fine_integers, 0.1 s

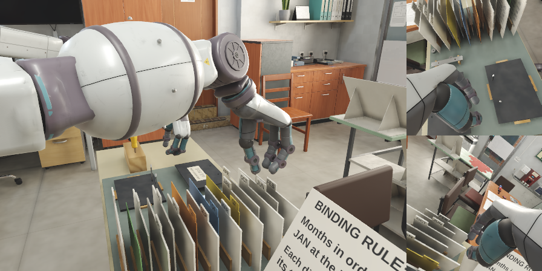R 888 -21 1074, 1 -1 -100, 94 34 0, 13, tips 22 41 153, 33 74 154, 9 75 155. L 637 441 932, -43 29 -86, -47 73 49, 18, tips 21 -39 153, 30 -77 154, 6 -77 155. Base. Camera 751 -589 1351, 2 94 -34, 100 -2 -2
88837,-2088,107432,17938,25657,-34,1323,2167,4133,15322,3316,7446,15443,869,7546,15465,63694,44098,93154,8448,-26122,-6077,1757,2100,-3906,15342,2966,-7712,15408,596,-7694,15483,0,0,0

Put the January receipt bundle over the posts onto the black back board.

88824,-2099,106932,17954,25674,-167,1312,2172,4134,15325,3315,7449,15441,869,7558,15471,63692,44109,93137,8448,-26120,-6077,1754,2144,-3850,15294,2964,-7728,15413,599,-7755,15435,-10,5,1
